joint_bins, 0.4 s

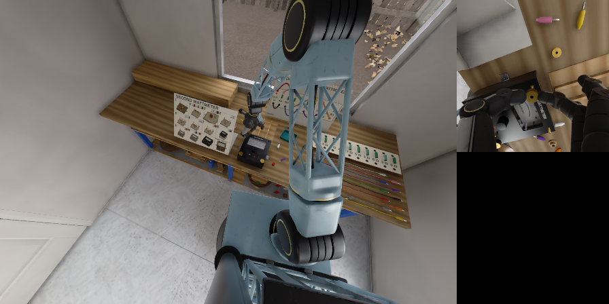R joints -18 40 1 114 -2 26 54, 623 197 853, 0 0 -100, 84 -55 0, 18, tips 0 -24 157, 30 95 176, 0 18 160, -30 95 176. Torso joints 528. Base. Camera 5 216 1662, 48 10 -87, 20 -98 0

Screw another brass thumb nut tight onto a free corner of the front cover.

127 132 128 126 128 126 128 6 128 128 128 128 128 128 128 128 128 128 128 128 128 128 128 128
